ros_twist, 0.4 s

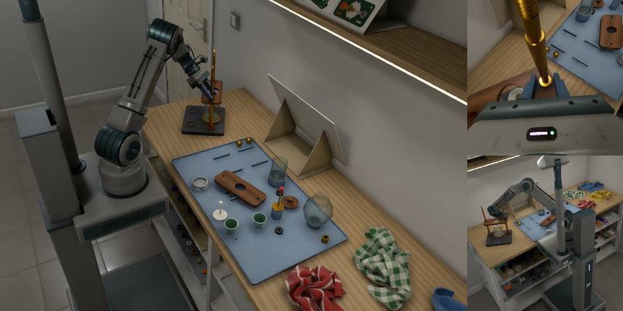R 551 295 201, 43 -52 -74, -77 -64 0, 34. Base. Camera -140 -964 1024, 43 65 -63, 86 -51 7

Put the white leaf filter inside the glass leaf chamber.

twist: {linear: {x: -0.013, y: 0.013, z: 0.022}, angular: {x: 0.01, y: 0.01, z: 0.00}}
gripper: {position: 0.034}
cmd_vel: {linear: {x: 0.000, y: 0.000}, angular: {z: 0.000}}
